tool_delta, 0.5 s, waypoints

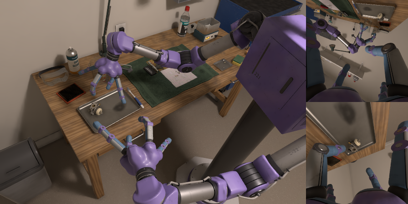R -185 825 791, -30 90 -31, -45 -42 -79, 100, tips 0 -60 179, 140 0 163, 0 60 179, -146 0 157. L 2 664 445, -21 19 96, -40 88 -26, 76, tips 0 48 179, 145 0 159, 0 -48 179, -146 0 157. Camera 993, 8 75 66, 99 -10 0

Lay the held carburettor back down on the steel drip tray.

R499505481500501500501t500500500i506500494m500500500r500500501 L500500500500500500499t500500500i502500498m500500500r500500500
